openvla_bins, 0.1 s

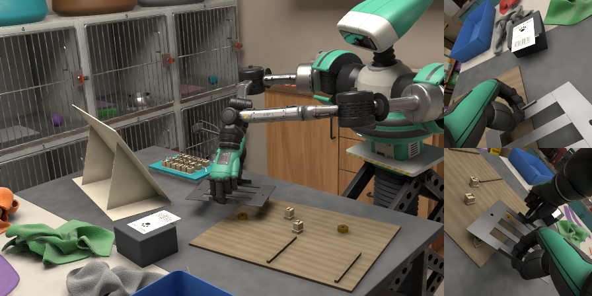R 48 91 1603, 7 94 32, -35 33 -88, 0, tips 16 42 122, 23 55 124, 7 55 124, -10 43 56, -22 42 51. L 2 138 1483, 11 88 46, 34 -46 82, 0, tips 16 -42 122, 24 -55 124, 6 -56 124, -10 -43 56, -22 -41 51. Base. Camera 667, -6 -95 -32

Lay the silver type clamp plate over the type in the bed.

128 128 129 127 128 128 0 128 128 128 128 128 128 128 128 128 128 128 128 128 128 128 128 128 128 128 128 128 0 128 128 128 128 128 128 128 128 128 128 128 128 128 128 128 132 112 119
